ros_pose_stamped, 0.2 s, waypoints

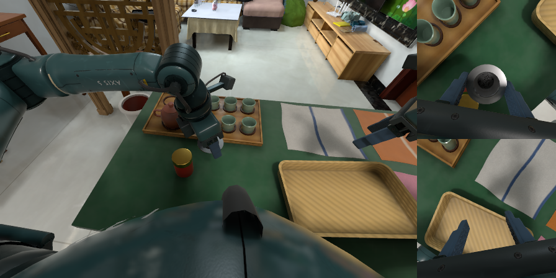R 409 -314 170, 24 24 -94, 70 -71 0, 65. L 372 44 124, 13 -21 -97, -84 -55 1, 63. Base. Head 8 50. Camera 106 11 459, 64 9 -76, 14 -99 0
right_pose: {position: {x: 0.4090, y: -0.3144, z: 0.1696}, orientation: {x: -0.912, y: -0.373, z: -0.159, w: 0.065}}
right_gripper: {position: 0.0648}
left_pose: {position: {x: 0.3722, y: 0.0439, z: 0.1245}, orientation: {x: 0.873, y: -0.472, z: 0.109, w: 0.064}}
left_gripper: {position: 0.0634}
base: {forward: 0.0000, left: 0.0000, turn_left: 0.000}
head: {pan: 0.140, tilt: 0.871}

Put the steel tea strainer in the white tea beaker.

right_pose: {position: {x: 0.4092, y: -0.3145, z: 0.1695}, orientation: {x: -0.912, y: -0.373, z: -0.159, w: 0.065}}
left_pose: {position: {x: 0.4104, y: 0.0594, z: 0.1245}, orientation: {x: 0.894, y: -0.430, z: 0.115, w: 0.056}}
left_gripper: {position: 0.0609}
base: {forward: 0.0006, left: 0.0000, turn_left: 0.000}
head: {pan: 0.139, tilt: 0.868}
